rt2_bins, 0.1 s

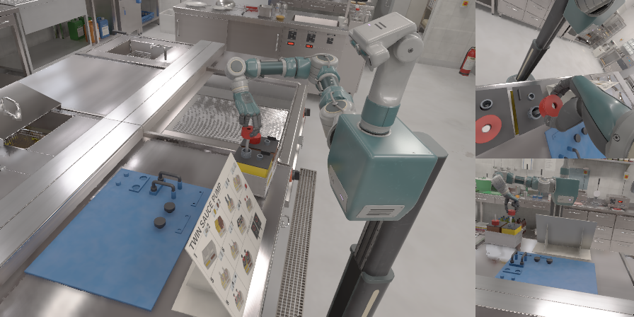R 277 -418 260, 0 0 -100, -43 90 0, 43, tips 15 17 124, 24 75 125, 7 76 125, -10 43 56, -22 42 51. Base. Camera 475 683 892, -12 -82 -57, -99 9 8

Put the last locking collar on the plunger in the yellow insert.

0 128 128 128 128 128 128 179 128 128 128 128 128 128 128 128 128 128 128 128 128 128 128 128 128 128
